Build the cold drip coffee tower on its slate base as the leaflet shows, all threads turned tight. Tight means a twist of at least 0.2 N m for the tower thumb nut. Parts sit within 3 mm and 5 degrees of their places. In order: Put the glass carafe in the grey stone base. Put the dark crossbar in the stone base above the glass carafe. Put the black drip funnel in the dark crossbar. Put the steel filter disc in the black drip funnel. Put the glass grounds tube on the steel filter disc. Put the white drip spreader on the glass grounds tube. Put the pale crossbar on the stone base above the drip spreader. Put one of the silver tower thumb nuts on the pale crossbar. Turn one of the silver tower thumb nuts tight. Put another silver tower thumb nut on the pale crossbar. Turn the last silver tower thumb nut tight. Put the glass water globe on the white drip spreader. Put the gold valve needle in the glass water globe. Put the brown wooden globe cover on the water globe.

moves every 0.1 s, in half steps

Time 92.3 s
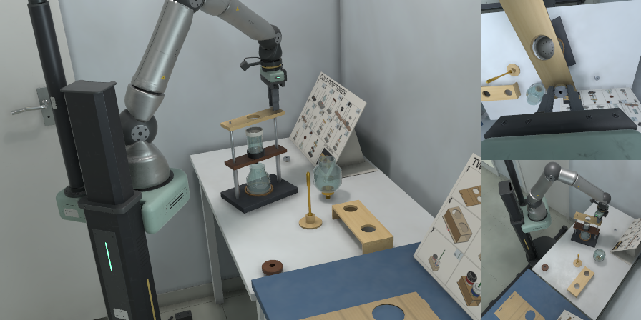C524 R509667710500600500474500597026e454563655

R500502500500548500500
R500502500500580500500
R500502500500600500500
R500502500500610500500
R500502500500614500500
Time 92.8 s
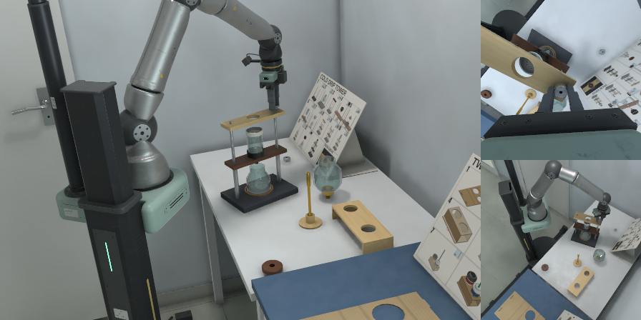C524 R509667710500600500548500588026e451562658

R500502500500614500500
R500502500500614500500
R500502500500614500500
R500502500500614500500
R500502500500614500500
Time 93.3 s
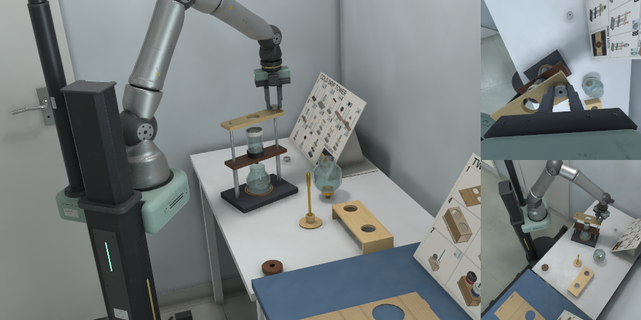C524 R509667710500600500600500497026e447562663

R500502500500614500500
R500502500500614500500
R500502500500614500500
R500502500500614500500
R500502500500614502500
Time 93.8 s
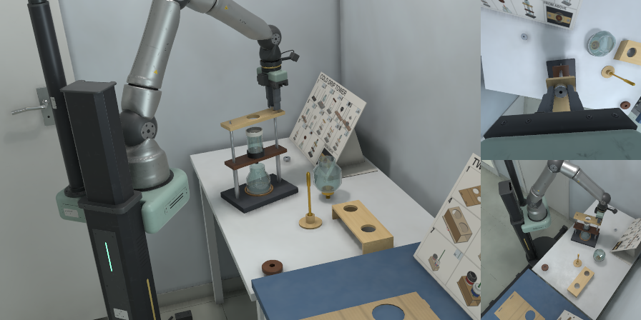C524 R509667710500600500543500410026e443562668

R500502500500614502500
R500502500500614500500
R500502498500614500500
R500502498500614500500
R500502498498614500500
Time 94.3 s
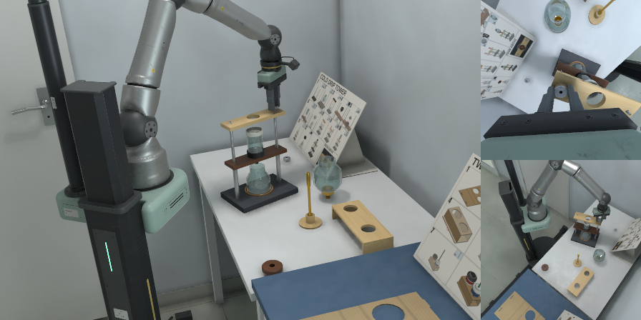C524 R509667710500600501439500421026e439563673

R500502498498616500500
R500502498500614500500
R500502498500614500500
R500502498500610500500
R500502498498598500500
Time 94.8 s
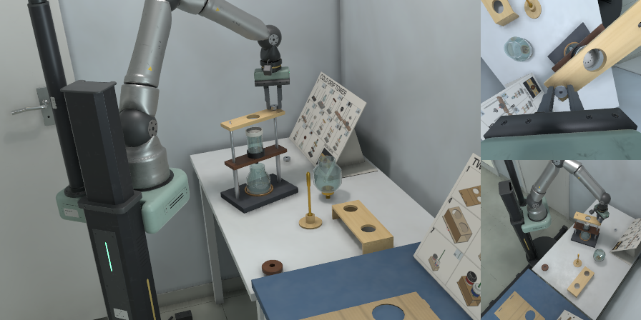C524 R509667710500600501402500518026e435565680

R500502498498576502500
R500502498500538500500e500502504
R500502498500510500500
hold
hold
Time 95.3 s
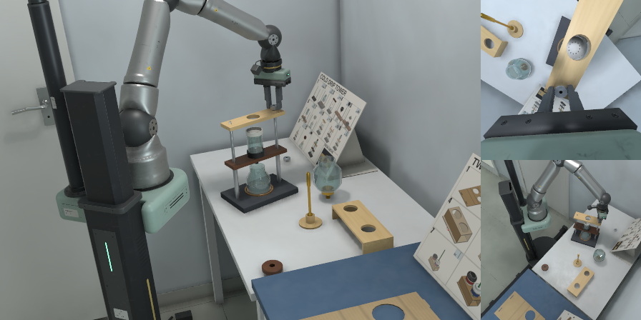C524 R509667710500600500414500551026e434566682

R500502498500500500512
hold
hold
hold
R500500502500486500500
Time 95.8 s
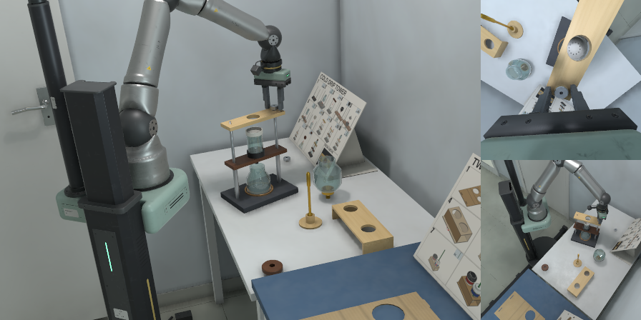C524 R509667710500600500414500551038e434566682

R500500500500452500500
R500498500500422500500
R500498500500404500500
R500500500500394500500
R500500500500390500500
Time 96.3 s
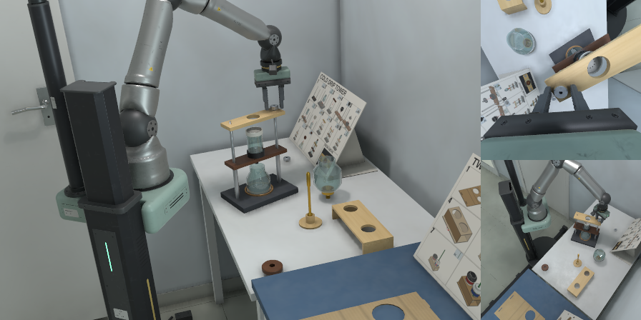C524 R509667710500600500402500479038e437564677

R500500500500390500500
R500500500500390500500
R500500500500390500500
R500500500500390500500
R500500500500388500500
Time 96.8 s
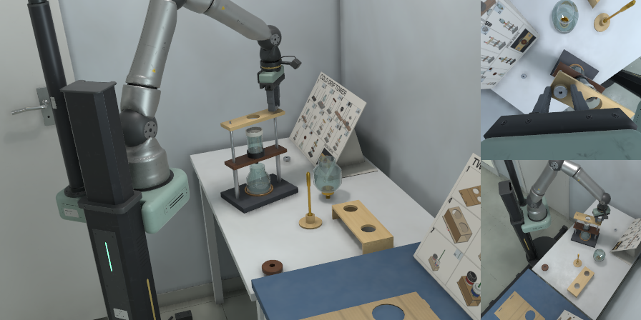C524 R509667710500600500471500404038e441562671

R500500500500390500500
R500500500500390500500
R500500500500390500500
R500500500500390500500
R500500500500390500500
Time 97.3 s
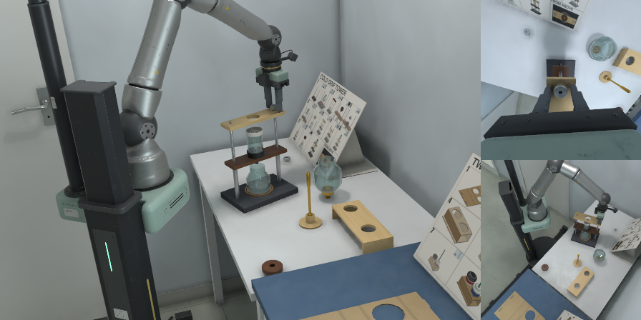C524 R509667710500600500570500428038e445562666

R500500500500390500500
R500500500500390500500
R500500500500394500500
R500500500500404500500
R500500500500426500462
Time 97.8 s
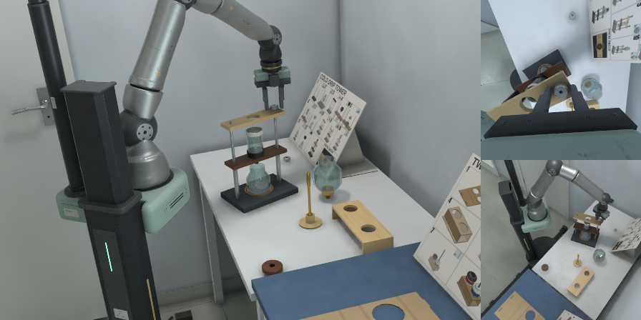C524 R509667710500600500598500522038e448562661

R500500500500464500500
hold
R500500500500500500500
R500500500500512500500
R500500500500544500500
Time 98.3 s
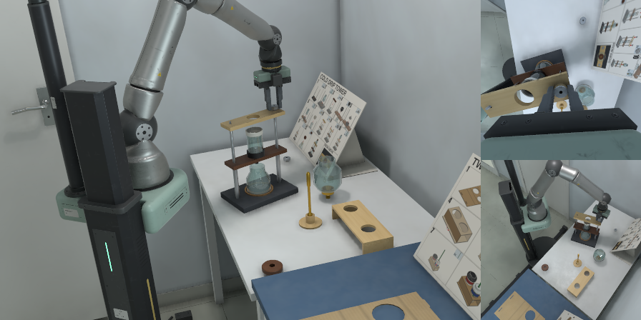C524 R509667710500600500594500534026e448562661

R500500500500576500500
R500500500500596500500
R500500500500606500500
R500500500500608500500
R500500500500610500500
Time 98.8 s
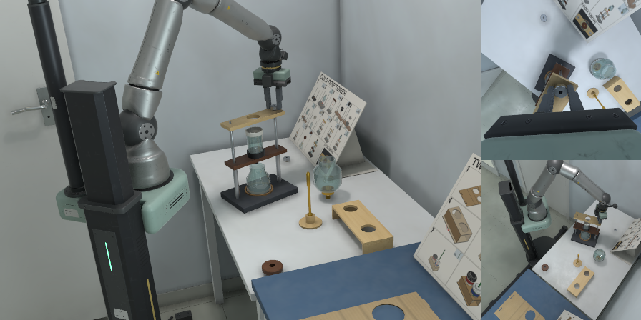C524 R509667710500600500585500447026e445562665

R500500500500610502500
R500500500500608502500
R500500500500608500500
R500500500500610500500
R500500500500610500500
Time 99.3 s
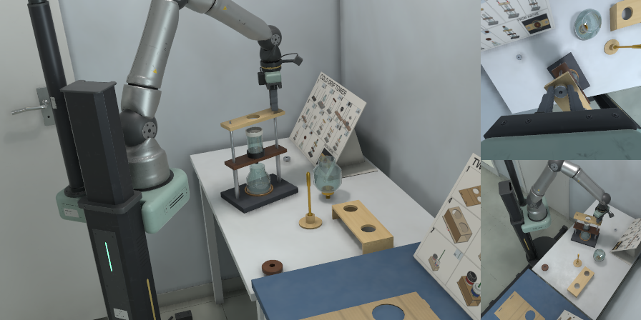C524 R509667710500600500496500400026e442562670

R500500498500608500500
R500500498500608500500
R500500498500604500500
R500500498500594500500
R500500498498572500500
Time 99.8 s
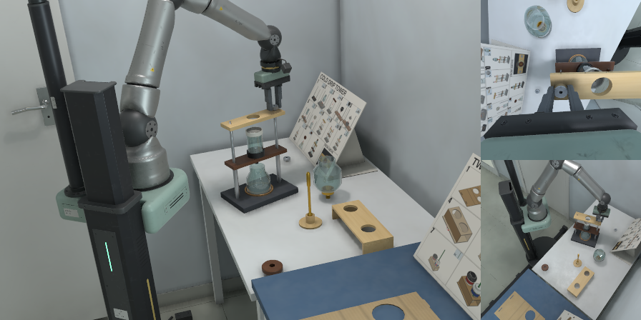C524 R509667710500600501414500449026e438563675

R500500498498536500500
R500500498500510500500
hold
hold
R500500498500514500500
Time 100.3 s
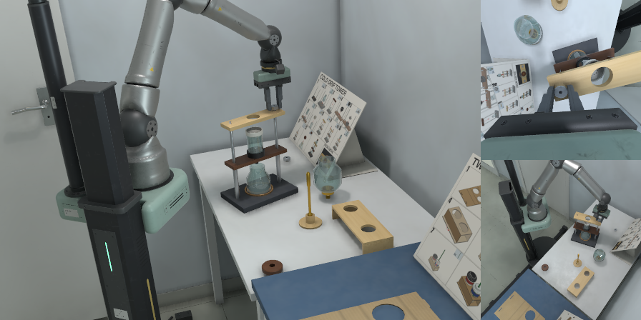C524 R509667710500600500407500464026e437564676

R500500498500528500500
R500500498498532500500
R500500498498534500500
R500500498500534500500
R500500498500534500500
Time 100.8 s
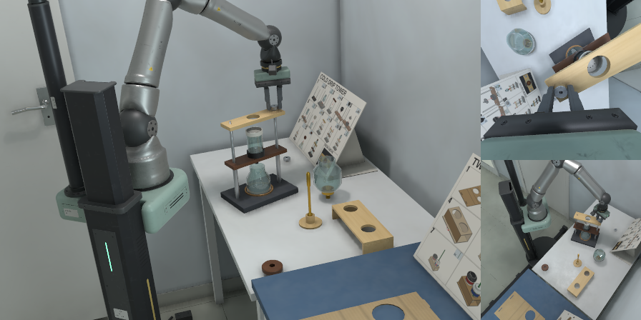C524 R509667710500600500400500494026e436564678

R500500500500534500500
R500500500500534500500
R500500502500534500500
R500500502500534500500
R500500502500536500500
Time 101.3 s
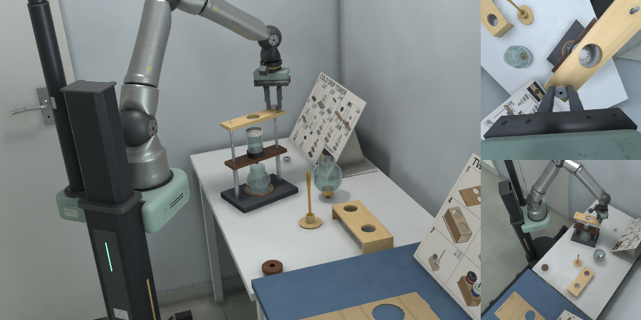C524 R509667710500600500404500526025e435565680

R500500500500534500500
R500500500500524500500
R500500500500488500500
hold
hold
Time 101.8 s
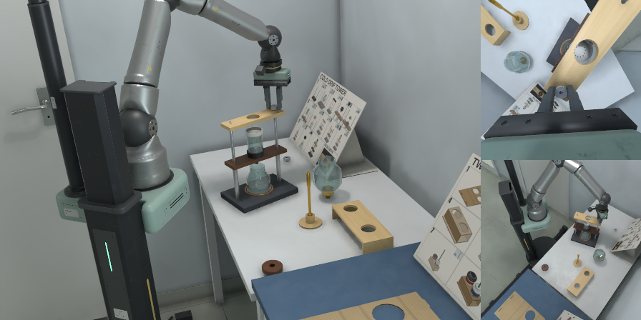C524 R509667710500600500406500534025e434565681

hold
R498500500
R498500500500506500500
R498500500500522500500
R498500500500534500500
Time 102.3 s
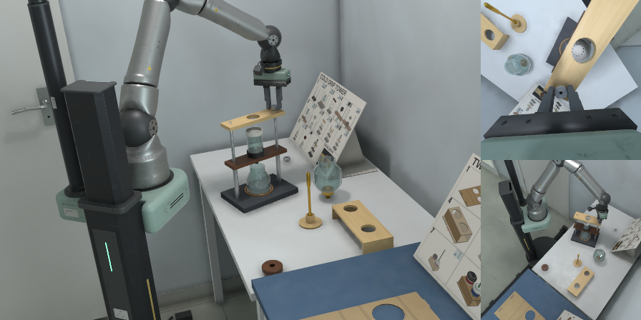C524 R509667710500600500410500544025e434565681

R498500500500536500500
R500500500500536500500
R500500500500538502500
R500500500500536500500
R500500500500536500500
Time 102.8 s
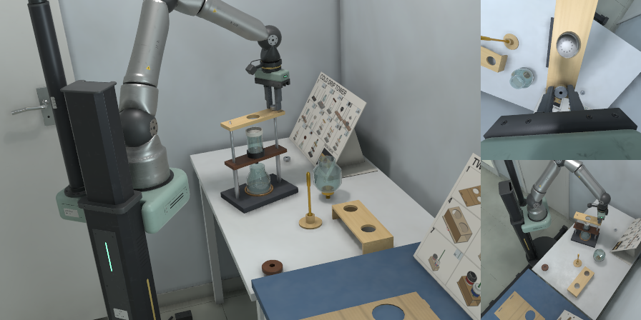C524 R508667710500600500430500571026e432567684

R500500500500528500500
hold
R500500500
R500500500500500500500
hold
R500500500500500500512
hold
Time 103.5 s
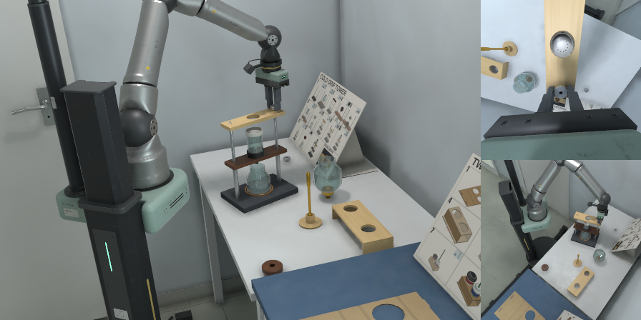C524 R508667710500600500436500577029e432567685

hold
hold
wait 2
R500486500
R500468500
R502454504500494500500
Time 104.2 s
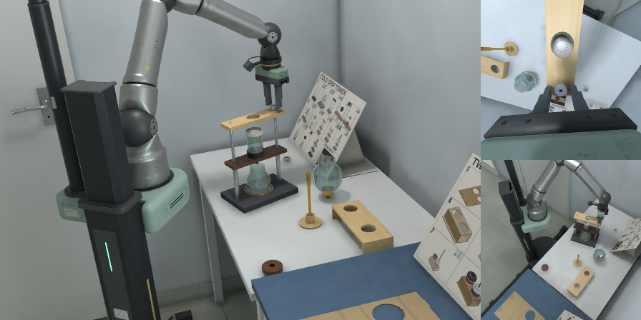C524 R508664710500600500436500577037e431566684

R503454510500484500512
R504486524500468500500
R505524535500454500500
R509548541500446500500
R507558543500442500500
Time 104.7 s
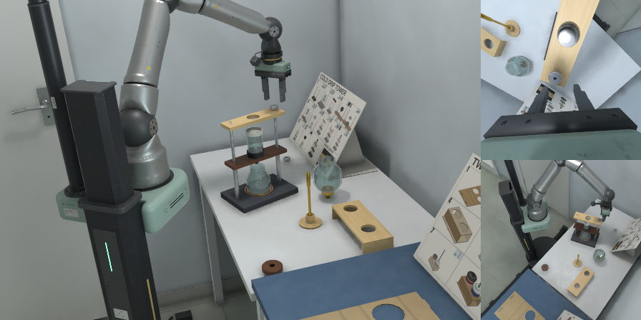C524 R510664717500600500414500551049e434568685

R507560543500442500500
R507562543500442500500
R507560543502442500500
R507560543502442500500
R509560541502442498500
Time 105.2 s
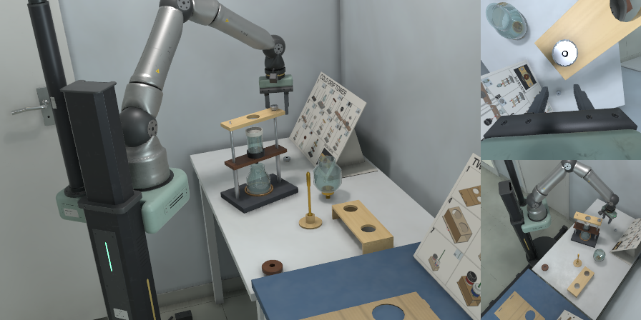C524 R512681729499600500400499497049e443577693

R507560541500442498500
R507560543500444500500
R508560545502444500500
R509560543502442500500
R507560543500442500500
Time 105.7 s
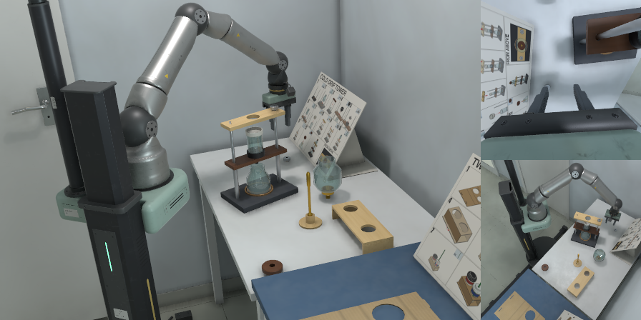C524 R514698741500600500417500444049e452588699

R507560543500442500500
R507560543502442500500
R507560541502444500500
R507562543500442498500
R509560543500442498500
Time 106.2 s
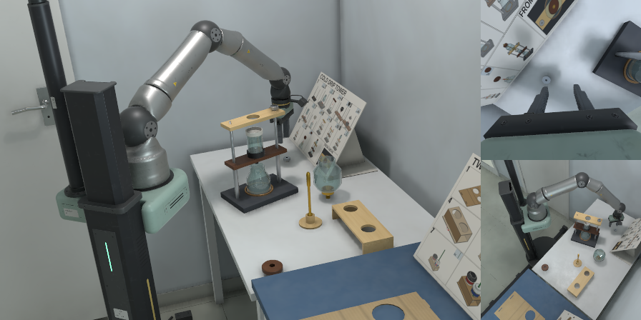C524 R516715753500600500460499408049e460604705

R507558543502444500500
R507558541502444500500
R507556537500448500500
R504546524500466500500
R501534512502484500500
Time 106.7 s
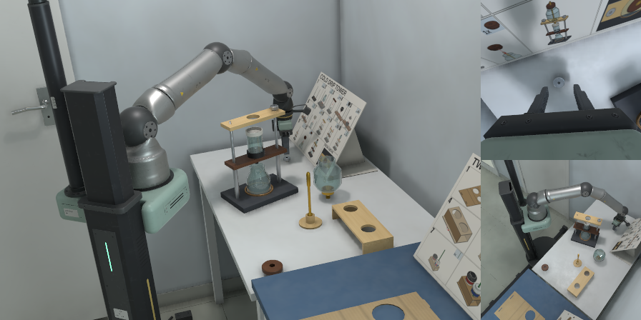C524 R518730763499600499506499400049e466621708

R500518504
hold
R500500500
hold
R502502500
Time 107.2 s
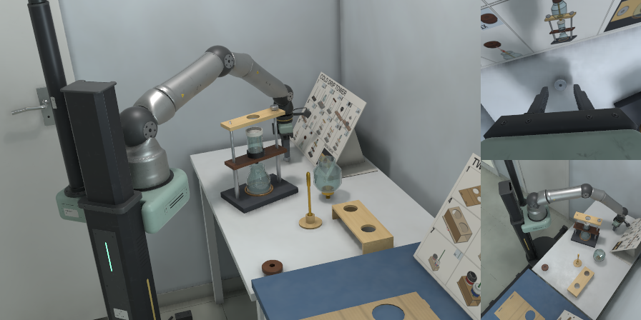C524 R518732763499600500509500400049e467623708

R502512500
R504524502
R504528502
R502526500
R500516500500498498500
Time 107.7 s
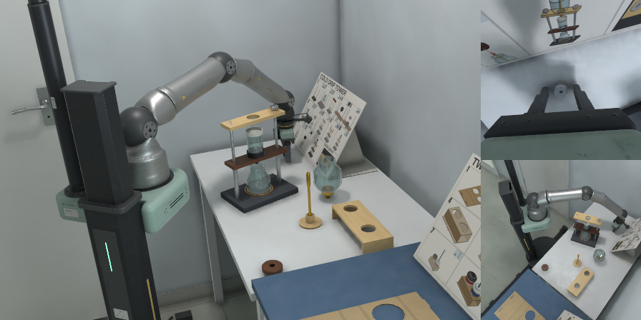C524 R519738764500600500509500400049e468628709

hold
R500500500500500500500
R500500500500500500462
R500500500
hold
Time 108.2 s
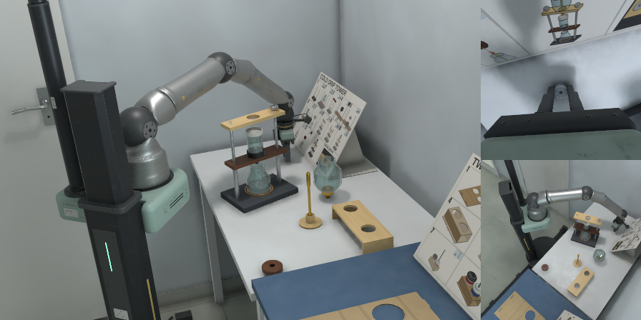C524 R519739764500600500509500400026e468629709

hold
hold
hold
R500484498
R494468496500496500500
R475452482500482500500
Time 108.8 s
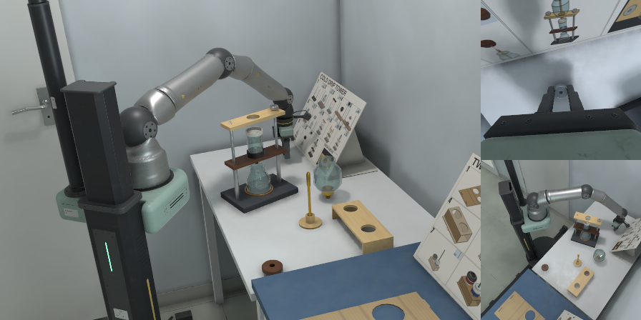C524 R518734763500600500513500401026e467625709

R453444464500466500500
R441434455500458500500
R436430451498454502500
R436432449498452502500
R436430449498452500500
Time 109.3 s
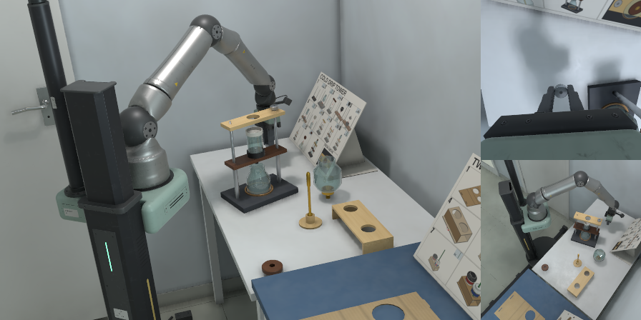C524 R501716750500600501552500415026e460597700

R436430451498452500500
R434430450498452502500
R436432449498452502500
R436432449500452500500
R438430449500452500500
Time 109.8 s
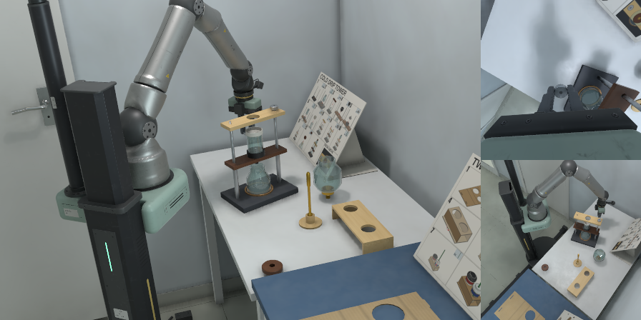C524 R483697736501600501585500447026e450574685

R444428443498452502500
R455428438498450502500
R465428433498450500500
R478428426498450500500
R488428421498450502500
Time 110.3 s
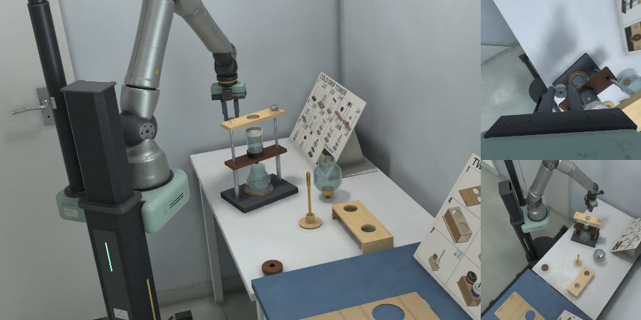C524 R472677718501600500600499493026e438558663

R497430419500452502500
R501430420500452500500
R503430420498452500500
R503432420498454502500
R502444426500456502500
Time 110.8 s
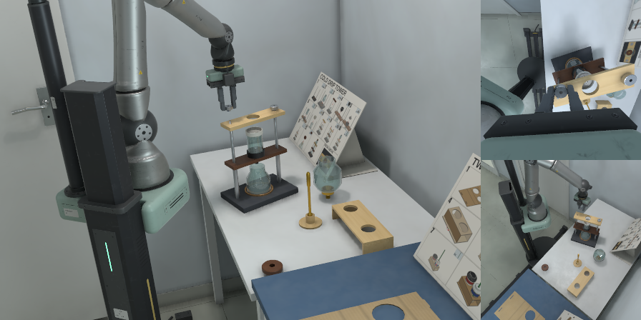C524 R472658695500600500593500537026e419551643

R501460436500462500500
R503492460498478500500
R503518486498492500500
R502520498
hold
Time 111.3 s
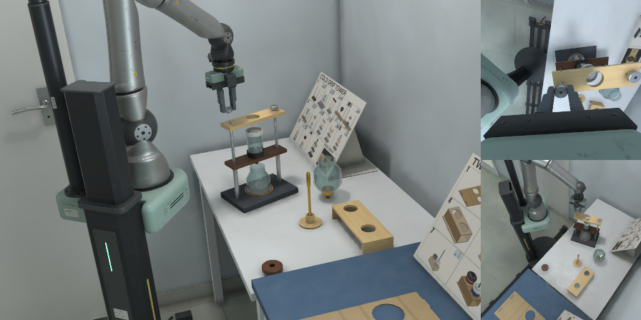C524 R472658688500600500586500550026e414550639

hold
hold
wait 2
R502512500
R502526498
R502530496
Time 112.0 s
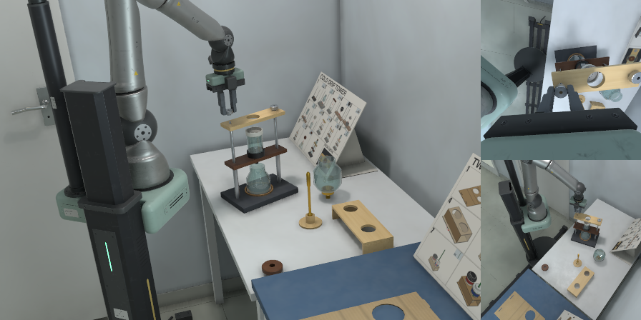C524 R472661688500600500586500550026e416550640

R502526496
R500522498
R500516500
R500508500
hold
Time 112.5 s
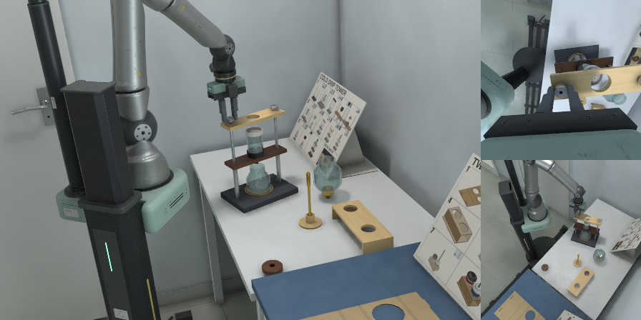C524 R473666688500600500586500550026e419550642

R500500500
hold
R500500500500504500500
R500500500500536500500
R500500500500570500500
R500500500500594500500
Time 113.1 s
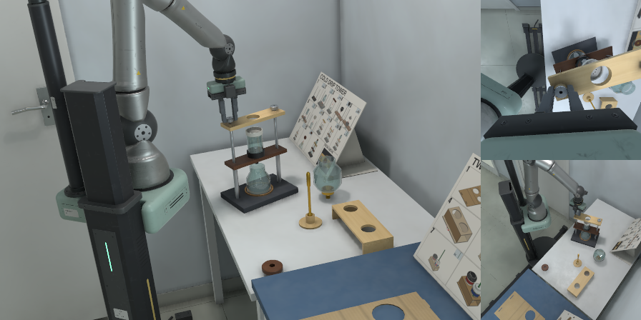C524 R473666688500600500597500525025e419550642

R500500500500608500500
R500500500500612502500
R500500500500612500500
R500500500500614500500
R500500500502614500500
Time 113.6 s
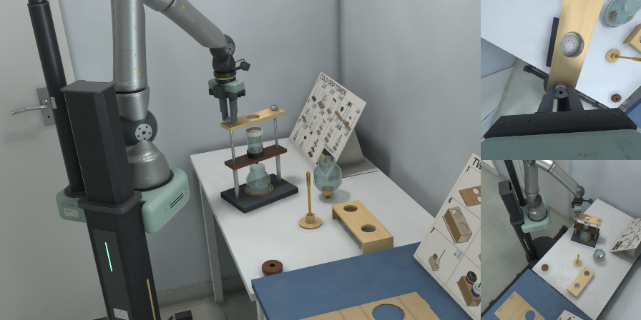C524 R473666688500600500569500427025e419550642

R500500500500614500500
R500500500500614500500
R500500502502614500500
R500500502502612500500
R500500502500612500500
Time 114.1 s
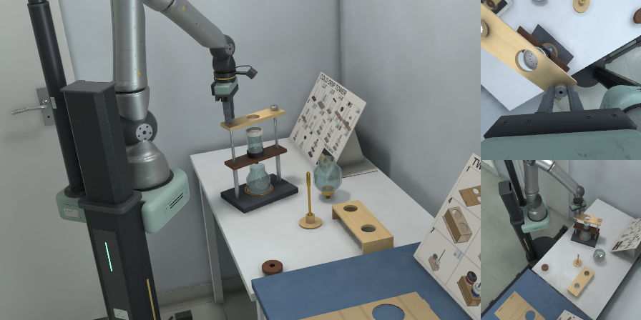C524 R473666688500600500467500405025e419550642

R500500502500614500500
R500500502502614500500
R500500502502614500500
R500500502500614500500
R500500502500612500500
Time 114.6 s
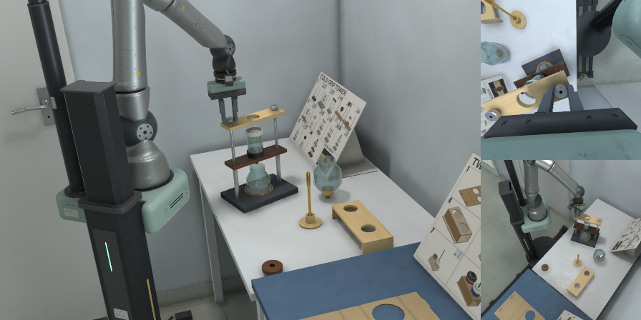C524 R473666688500600500401500486025e419550642

R500500500500602500500
R500500500500584500500
R500500500500550500500
hold
hold
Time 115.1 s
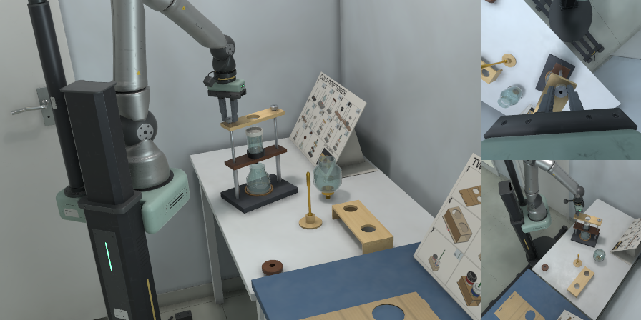C524 R473666688500600500411500546025e419550642

hold
R500500500500500500512
hold
hold
hold
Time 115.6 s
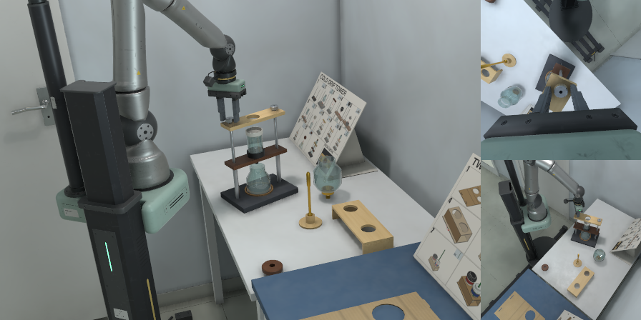C524 R473666688500600500411500546037e419550642

R500500500500480500500
R500500500500446500500
R500500500500416500500
R500500500500396500500
R500500500500388500500
